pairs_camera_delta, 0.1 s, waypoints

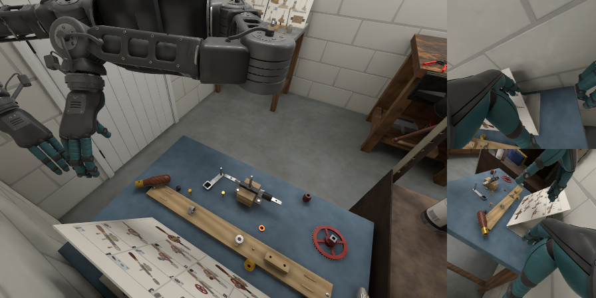R -455 17 542, -2 69 72, 84 40 -36, 96, tips 15 -12 123, 21 106 124, 4 106 125, -13 107 122. L -293 6 456, -1 68 73, 3 -73 68, 96, tips 15 12 123, 21 -106 124, 4 -106 125, -13 -107 122. Base. Camera 614, 1 -68 -73

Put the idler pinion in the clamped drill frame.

R: position x=+0 y=+5 z=+5 | L: position x=+0 y=+5 z=+5 | base forward=+0 left=+0 turn_left=+0.0
